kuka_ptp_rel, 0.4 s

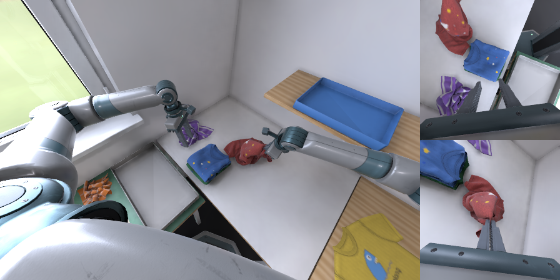R joints 66 36 -91 109 41 -69 12, 639 -114 954, 45 13 -88, 85 -37 38, 4. L joints 57 55 -67 115 78 -84 -33, 523 265 1011, 0 -20 -98, -100 -3 1, 50. Torso joints 876. Base. Head 18 52. Camera 128 24 1593, 58 19 -79, 31 -95 0

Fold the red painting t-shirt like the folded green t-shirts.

R: PTP_REL {A1 0.62, A2 5.88, A3 2.04, A4 6.94, A5 3.26, A6 3.59, A7 -2.18}
R: GRIP(0.5)
